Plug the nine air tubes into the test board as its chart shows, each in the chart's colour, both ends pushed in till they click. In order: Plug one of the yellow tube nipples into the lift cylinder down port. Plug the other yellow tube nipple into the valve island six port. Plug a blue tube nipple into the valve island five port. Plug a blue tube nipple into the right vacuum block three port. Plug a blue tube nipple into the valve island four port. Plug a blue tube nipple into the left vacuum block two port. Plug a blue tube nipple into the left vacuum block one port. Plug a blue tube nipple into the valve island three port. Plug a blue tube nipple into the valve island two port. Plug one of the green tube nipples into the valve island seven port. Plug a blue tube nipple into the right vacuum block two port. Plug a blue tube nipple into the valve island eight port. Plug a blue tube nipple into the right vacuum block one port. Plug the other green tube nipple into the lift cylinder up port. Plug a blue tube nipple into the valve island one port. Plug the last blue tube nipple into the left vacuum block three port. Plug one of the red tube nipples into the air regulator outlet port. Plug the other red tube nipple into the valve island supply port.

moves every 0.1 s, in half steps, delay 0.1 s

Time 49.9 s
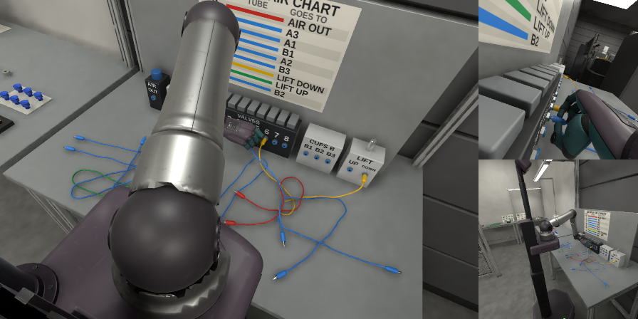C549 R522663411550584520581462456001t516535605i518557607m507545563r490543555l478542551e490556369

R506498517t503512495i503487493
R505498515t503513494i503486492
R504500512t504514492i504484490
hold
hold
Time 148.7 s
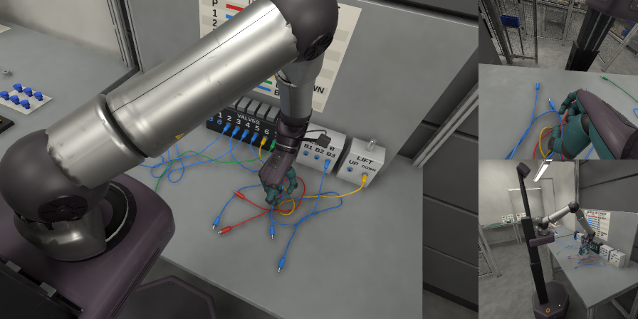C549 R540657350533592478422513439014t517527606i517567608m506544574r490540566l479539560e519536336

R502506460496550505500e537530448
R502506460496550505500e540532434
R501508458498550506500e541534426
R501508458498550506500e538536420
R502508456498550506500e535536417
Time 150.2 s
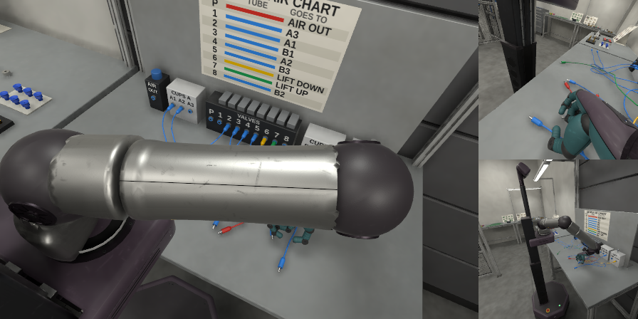C549 R540666323488592463406501533014t517527606i517567608m506544574r490540566l479539560e533559287

R499530468501518503500
R498518482
hold
hold
hold
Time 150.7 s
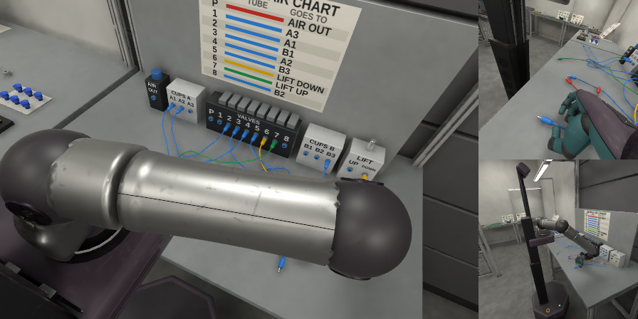C549 R540670319484592464409500541014t517527606i517567608m506544574r490540566l479539560e532563283

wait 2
R493506489
R489516479
R483528470500502500500
R482534468
R486536475
R490532486
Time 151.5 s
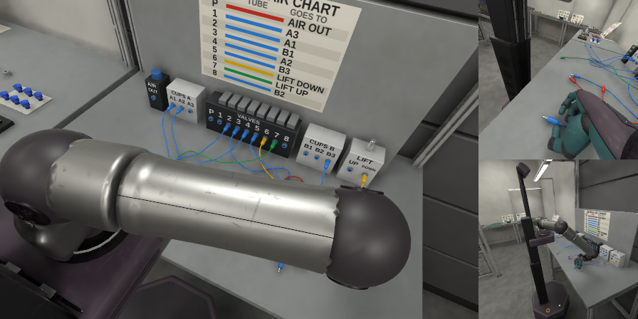C549 R538674314483592464409499541014t517527606i517567608m506544574r490540566l479539560e532565280

R496522494
hold
hold
Rt499499501
hold
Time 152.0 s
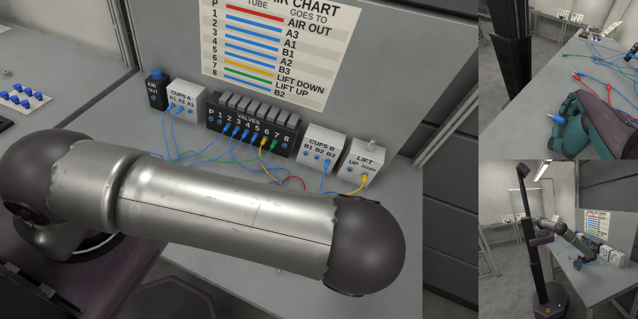C549 R538677313483592464409500542013t518527605i517567607m506544574r490540566l479539560e532567280

Rt499499502i500500501
Rt499504502i500496501
Rt500504501
Ri501495501
R496506500t499503500i500495500
Ri500495500
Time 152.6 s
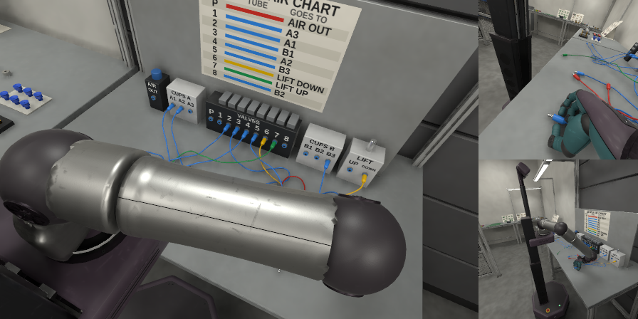C549 R538677313483592465409500542007t518531606i518562607m506544574r490540566l479539560e532567280

Ri500495500
Rt499497501i500496501
Ri500496501
Rt499502500i500499500
Rt500509497i501494496m500500498r500500498l500500498
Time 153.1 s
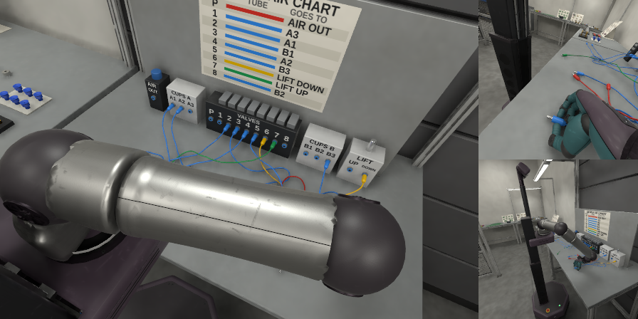C549 R537677314483592465409500542005t518531606i519557607m507544574r490540566l479539560e532567280

Rt501515494i503489493m500500497r500500497l500500497
Rt501515493i503487492m500500497
Rt501515493i503486492m500500497r500500497l501500497
Rm500500497r500500497
Rm500500497l501501498
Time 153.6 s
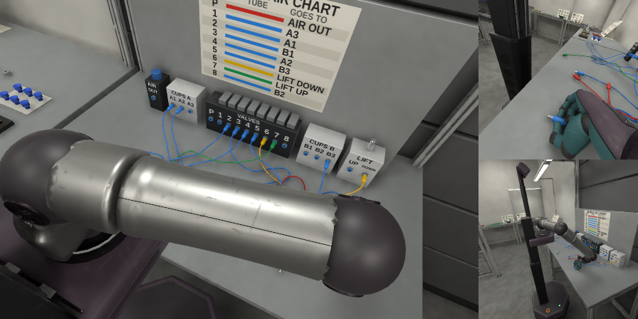C549 R538677313483592464409500542001t519535605i519556606m507544570r490540562l479539556e532567280

Ri503486492m500500497r500500497l500500498
hold
Rm500500497r500501497l500500498
hold
R496502499m500500497l500501498
R496496500m500501498r499501499
R497476503500498500500
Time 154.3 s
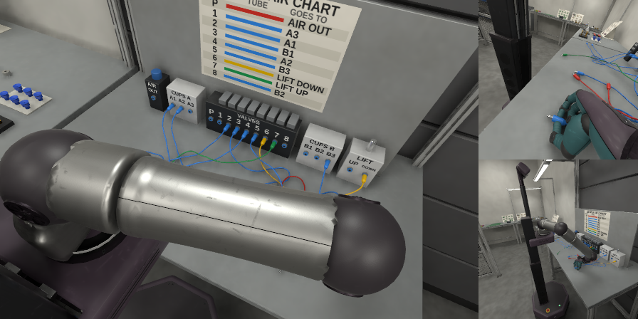C549 R538677313483592465409500542000t519535605i519556606m507544564r491541557l479540552e532567280

R500454506500494500500
R502436511502482501500t500511495i502489494m500500499r500501499l500501499
R503434514501468503500t500506497i501493497
R503440520502458505500r500501499l500501499
R506448524500452506500r500501499
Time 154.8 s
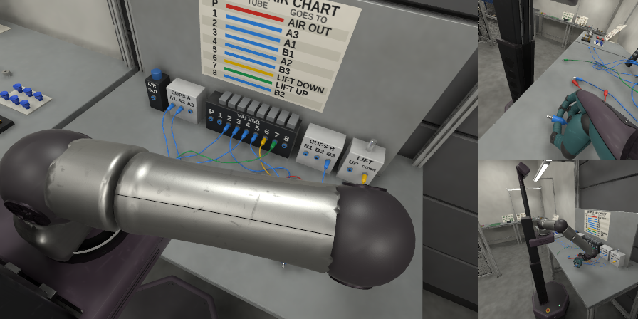C549 R538667315487592463404498529001t518535606i519557608m507545562r490542556l478541551e532560283

R508454529500450506500
R509462533500448506500
R510468536500450506500
R510472536500450506500
R510478536500450506500
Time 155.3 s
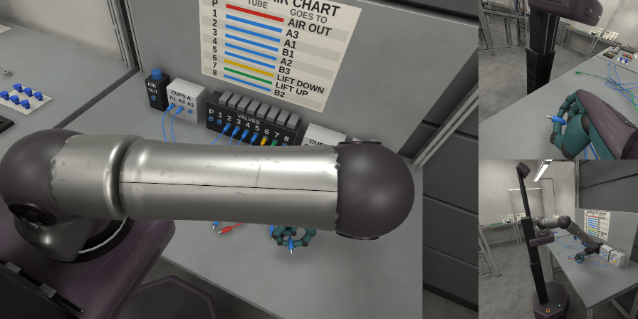C549 R541660321495592461400494499001t518535606i519557608m507545562r490543555l478542550e533556294

R510480536500448506500
R510484536498448506500
R510486536498450506500
R510488536496450505500
R511490534496450505500
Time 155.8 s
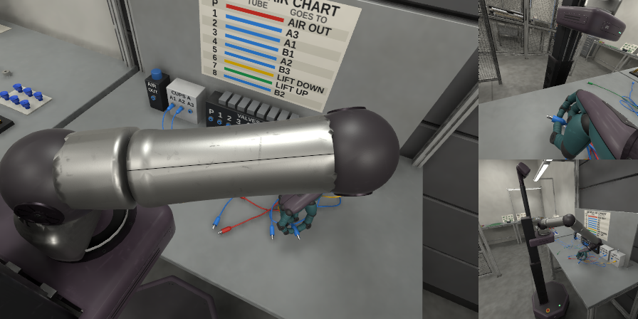C549 R544657329506592460408490462001t518535606i519557608m507545562r490543555l478542550e533556306

R511490534497450503500
R511492534499450504500
R511492534496450505500
R511494534496448505500
R511494534496448505500
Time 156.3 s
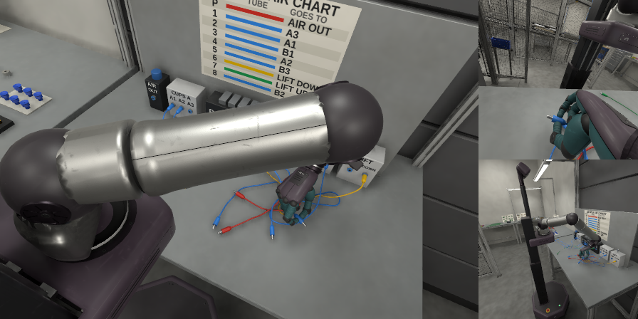C549 R547655335515591462424486437001t518535606i519557608m507545562r490543555l478542550e532555316

R509496533497448503500
R509496533495450502500
R510496531495450502500
R510496531495450502500
R510498531495450502500e490498533
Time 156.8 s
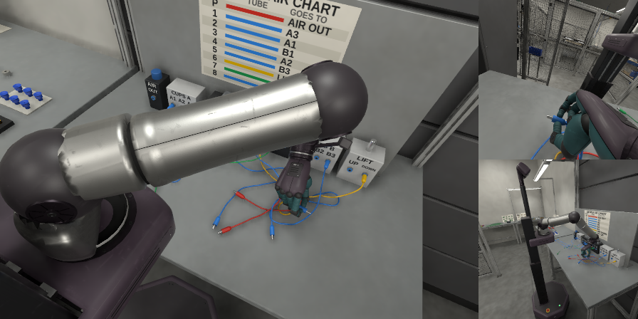C549 R550655342525591466451482415001t518535606i519557608m507545562r490543555l478542550e529553325

R511498532495450502500
R511498532493450502500
R511496532494448500500
R511496532494448500500
R511496532494450500500
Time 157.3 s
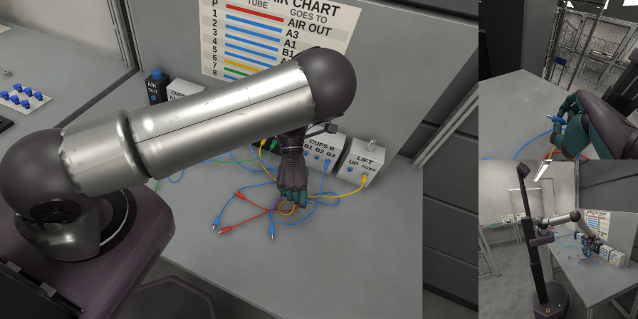C549 R553655348534590473482478404001t518535606i519557608m507545562r490543555l478542550e527552330

R511498532494450500500
R511498532494450500500
R511498534496448500500
R513498533494450498500
R513498533494450498500
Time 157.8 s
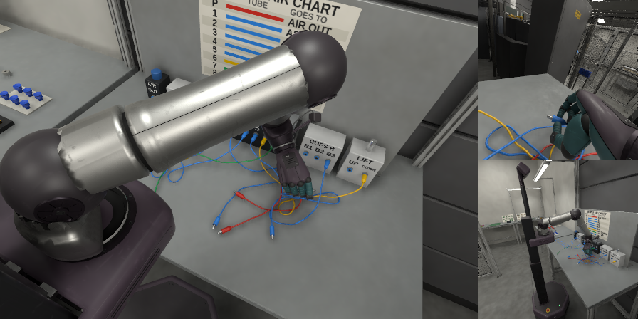C549 R556654355542589482515474405001t518535606i519557608m507545562r490543555l478542550e524549335

R513500535494450498500
R513500535494448498500
R513500535494448498500
R514500537495448496500e493490508
R516500538495450496500
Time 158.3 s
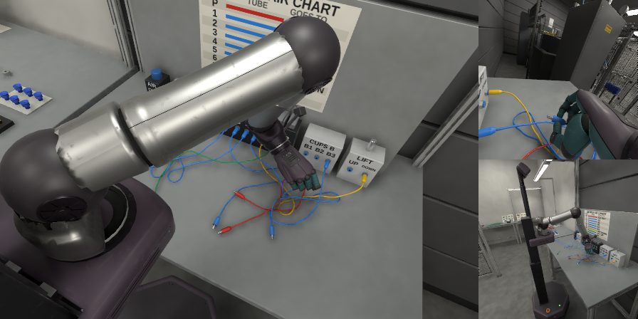C549 R559655363547588494546470417001t518535606i519557608m507545562r490543555l478542550e522546338

R516502538497450497500
R517504541498450495500
R519504541498450495500
R520508544498450495500t501507497
R520512544496450494500t502508496i502491495
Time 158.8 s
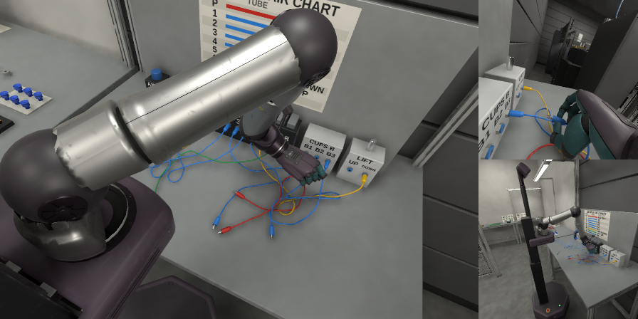C549 R563656372549587510572466440001t518535606i519557608m507545562r490543555l478542550e521545339

R520526544498452495500t501506497i501493496
R520538544498456495500t501507497i502492496
R520540544499470497500t501509496i502491495
R519532541499482497500t501510495i502489494
R512518530t502512493i502488492
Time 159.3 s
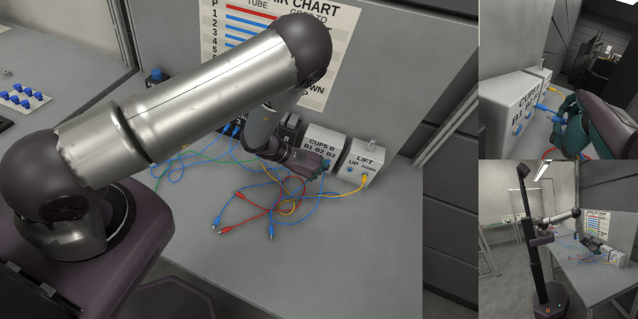C549 R567662382547586521584463461001t518534606i519556608m507545562r490543555l478542550e521550342

Rt501508496i501492495
Rt500506497i501494496
Rt500506497
hold
hold
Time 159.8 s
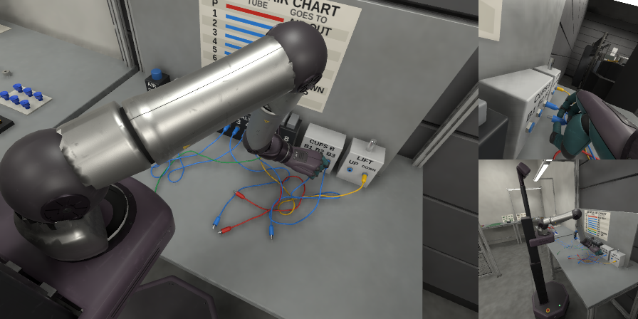C549 R568663384548585521585462462001t518534606i519557607m507545562r490543555l478542550e521551343

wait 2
R502500505507500498500
R504502512512500496500
R505502515
R505500515508500496500
R505498515
R504498517
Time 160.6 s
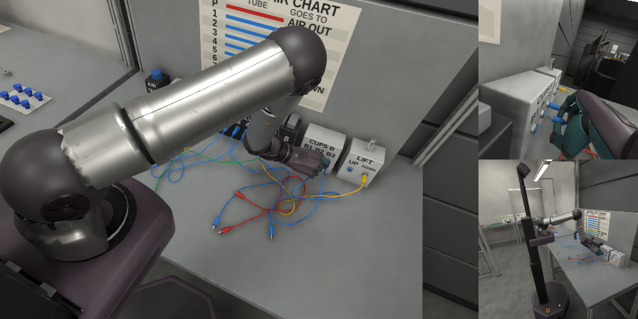C549 R569663386549583526584463460001t518534606i519557607m507545562r490543555l478542550e521553344

R504498518e501510503
R503498520
R502498522t501507497i501492496
R502500522t502508496i502491495
R502500522t502510495i502489494
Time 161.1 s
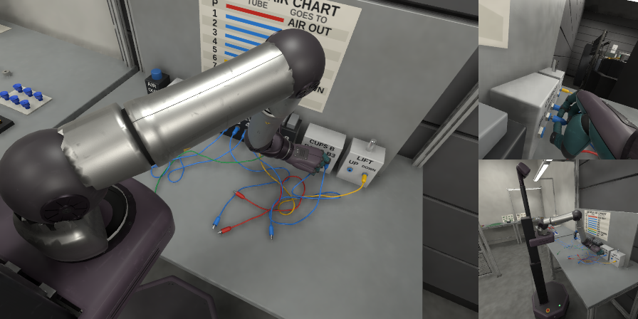C549 R570663389549583526584463460001t517535605i519557607m507545562r490543555l478542550e521554344

R502500522t503511494i503488493
Rt503513494i503486492
R499498515t503514493i503485491
R499498515
hold
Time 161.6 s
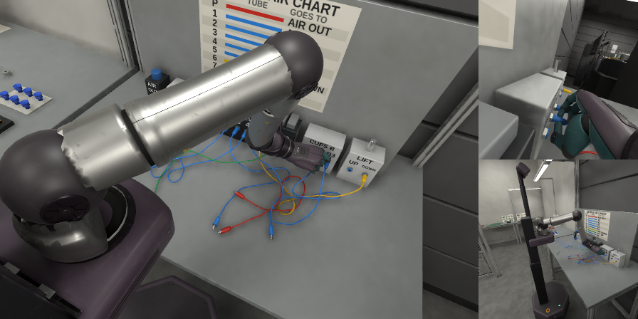C549 R571663391549583526584463459001t517536605i519557607m507545562r490543555l478542550e521555345

hold
R496498509t502507497i501492496
R493498506t501500500i500499500
R492500504t500497501i500502500
R492500499t500495501i500503500
Rt499492500i499508499m500499503r500499502l500499501
R491496495t500494501i499507499m500499506r500498506l501498505
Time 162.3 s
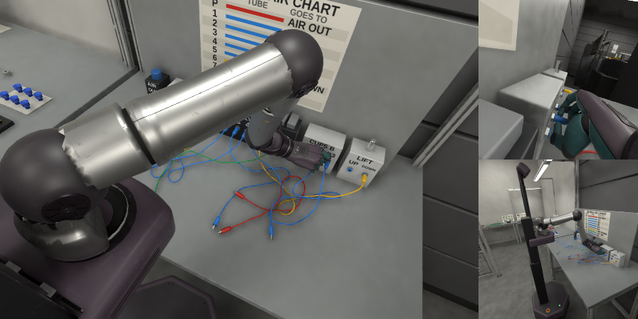C549 R570663391549583527584463460008t517531605i518563608m507545563r490543556l478542551e521555345

R485478490i499506500m500500507r500499504l500499504
R477460483500504500500i500502500m500500506r500497504l501498504
R468452477499516502500i500499500m499500506r500499505l500499504
R464454471500530504500l501499504
R462466471502542505500m500500503
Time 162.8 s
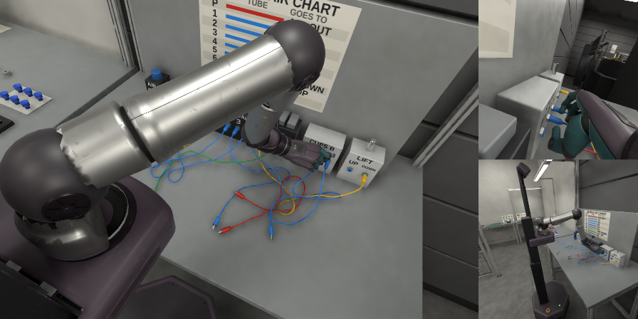C549 R566657388550583523581464455014t517527606i517567607m506544573r490540564l478539558e520549344

R465474468502548505500r500500502
R468484466504552506500l500500501
R470488465504552508500
R472492466504552508500
R473496469504552506500e507520498
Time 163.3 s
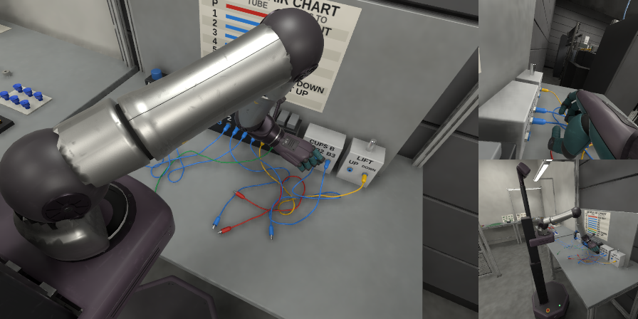C549 R560654382552585510566468432013t517527606i517567607m506544574r490540566l479539559e519548345

R475498469504552506500
R477500470505552504500
R479500471505552504500
R477502470505552504500
R479502471507550505500
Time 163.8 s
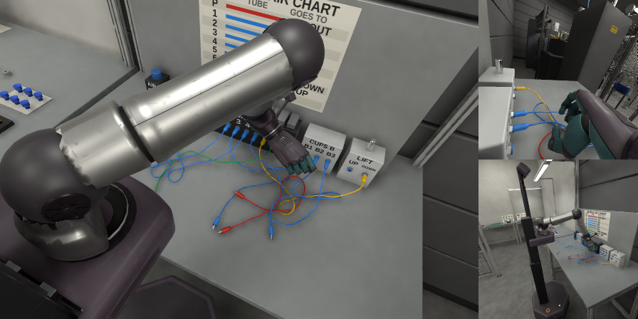C549 R555654375549587493536473411013t517527606i517567607m507544574r490540566l479539559e520552345

R479502471507550505500
R481502471507550503500
R481504471507552503500
R481506471506552502500
R483506472508552501500
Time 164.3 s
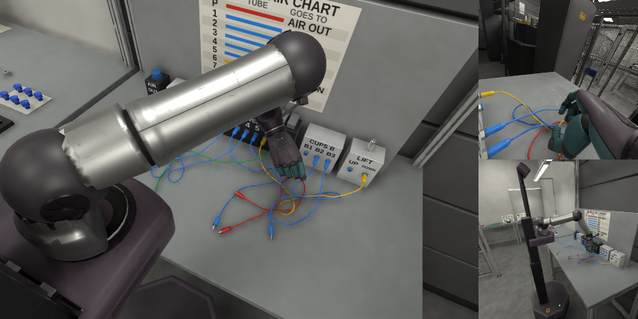C549 R551655369543588482504478403013t517527606i517567607m507544574r490540566l479539559e522556343

R483506472506550500500
R482506474508550501500
R482504474506550500500
R483506472506552500500
R483506472507552498500
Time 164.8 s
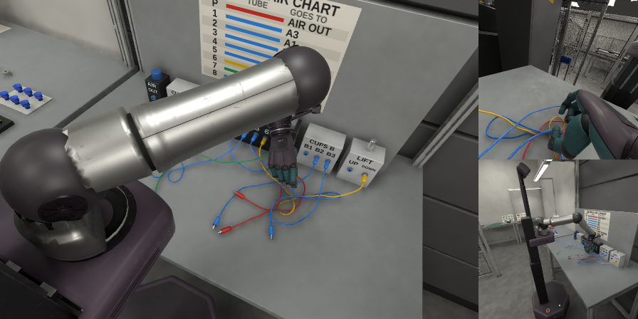C549 R548656365536589473474482405013t517527606i517567607m506544574r490540566l479539559e525560339

R483508472507552498500
R483506472507550498500
R483506472507550498500
R483508470508550496500e520518458
R483508472508552496500
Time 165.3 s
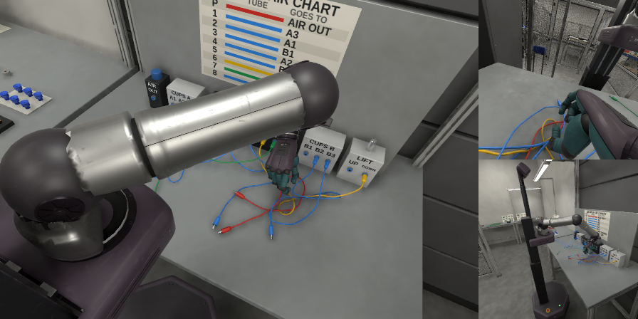C549 R545658359527590466443486419013t517527606i517567607m507544574r490540566l479539559e528562333

R482510470506552496500
R482508470506552496500
R482510470506550496500
R482510470506550496500
R480512469504550495500
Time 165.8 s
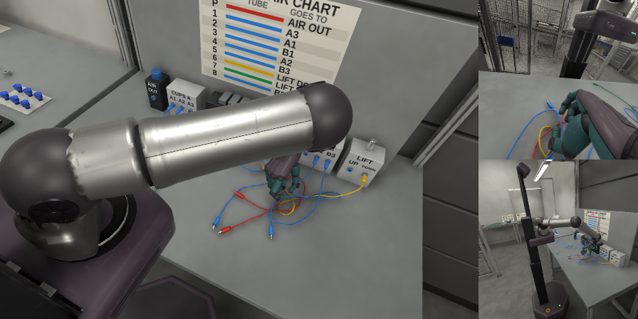C549 R541660353517591463418492443013t517527606i517567607m507544574r490540566l479539559e531564324

R480514469504552495500
R478516468505552493500
R479518466505552493500
R479522466505550493500
R477526466502548494500
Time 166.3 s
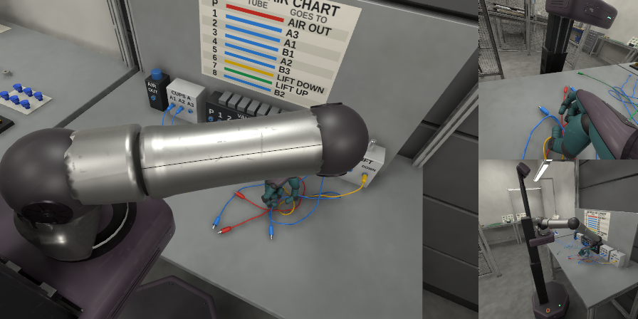C549 R537663347507592461403497477013t517527606i517567607m507544574r490540566l479539559e534565312

R475534465502542494500
R475538465501532496500
R482530474501520496500
R489516485
hold
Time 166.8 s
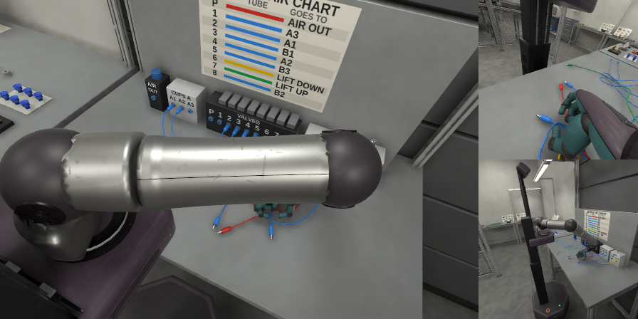C549 R533669341501592461400500498013t517527606i517567607m507544574r490540566l479539559e534567304

hold
hold
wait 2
R496508488
R497518475500498500500
R496530466
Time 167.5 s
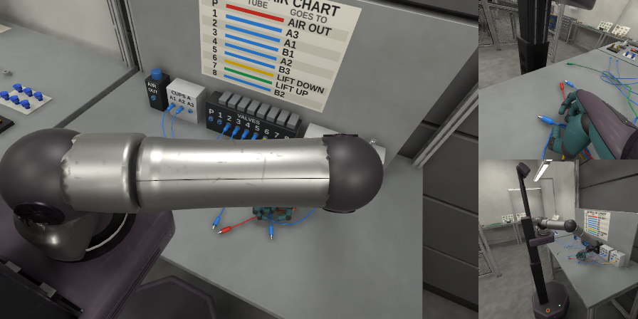C549 R533671340501592461400500498013t517527606i517567607m507544574r490540566l479539559e534567303

R496534466
R495536474502498501500
R496532483500498500500
R496522492
hold
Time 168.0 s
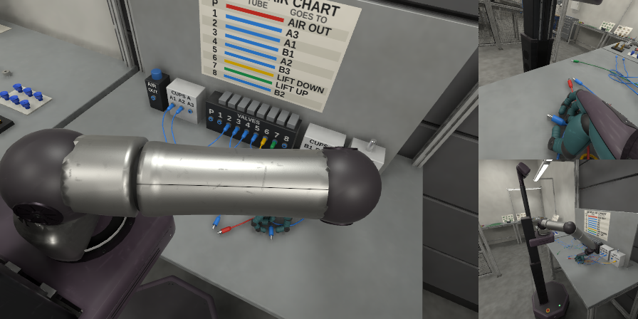C549 R532677335501592461400500497013t518527606i517567607m506544574r490540566l479539559e535570301

hold
Ri500500501
hold
Rt499499501
Ri499500501r499501501
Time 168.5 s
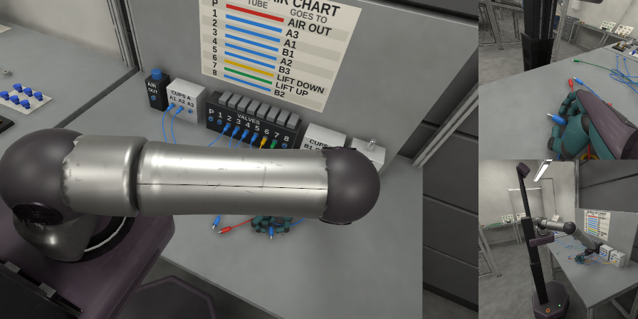C549 R532677335502592461400500496013t518527606i518567607m506544574r490540566l479539559e535570301

Rt499504501i500496501
hold
Ri501496501
Rt499503500i500495500r501500500
Ri500495500
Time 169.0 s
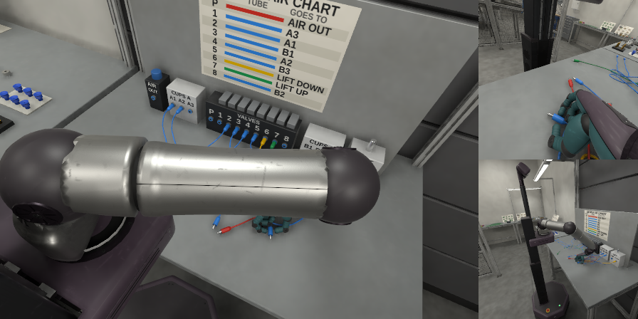C549 R532677335501592461400500496008t518530606i518562608m507544574r490541567l479539560e535570301

Rt499502500i500495500
Rt499503501i500496501
Rt499503501i500496501
Rt500500501i500500501
Rt500506497i501494497m500500499r500500498l500500499
Rt501513494i503488493m500500497r500500497l501500497
